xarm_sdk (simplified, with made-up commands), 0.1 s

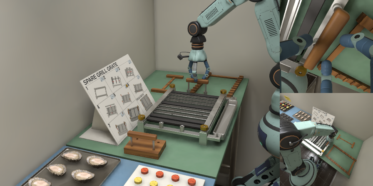R 337 -195 129, -2 7 -100, -28 -96 -6, 45, tips 0 -31 147, 26 15 146, -27 16 147. Base. Camera 380 1325 664, 16 -91 -38, -99 -15 -4
arm.set_servo_cartesian([336.6, -195.4, 129.4, -176.7, 2.4, -16.4])
arm.set_gripper_position(271)
arm.move_thumb(0.0, -30.7, 146.8)
arm.move_index(26.3, 15.2, 146.4)
arm.move_middle(-26.7, 15.7, 146.7)
base.move(0.0, 0.0, 0.0)

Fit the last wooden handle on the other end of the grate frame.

arm.set_servo_cartesian([338.5, -190.4, 143.4, -176.6, 2.5, -16.4])
arm.set_gripper_position(272)
arm.move_thumb(0.0, -31.2, 146.1)
arm.move_index(26.3, 15.7, 145.8)
arm.move_middle(-26.4, 15.7, 146.0)
